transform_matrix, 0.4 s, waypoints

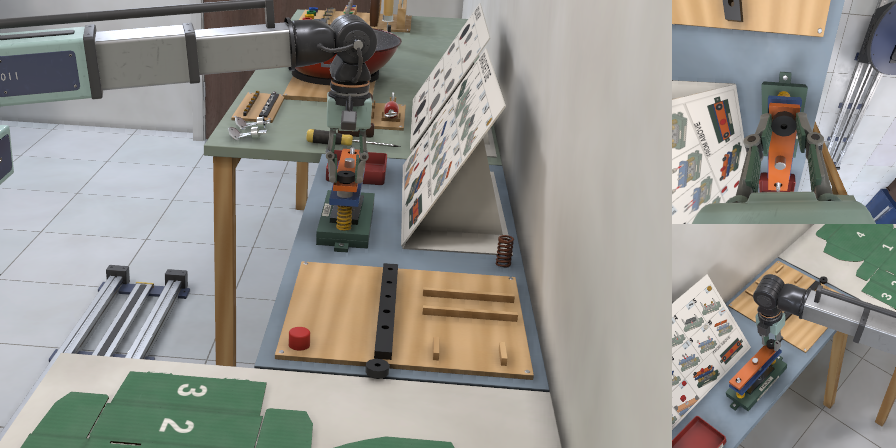R 739 192 929, 0 0 -100, -100 -10 0, 31. Camera 813 -1337 1487, -5 92 -39, 100 7 4
matrix: 0.097 -0.995 0.001 0.739 -0.995 -0.097 -0.002 0.192 0.002 -0.001 -1.000 0.929; gripper: 0.031

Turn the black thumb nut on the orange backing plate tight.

matrix: -0.264 -0.965 0.000 0.739 -0.965 0.264 -0.003 0.193 0.003 -0.001 -1.000 0.929; gripper: 0.022
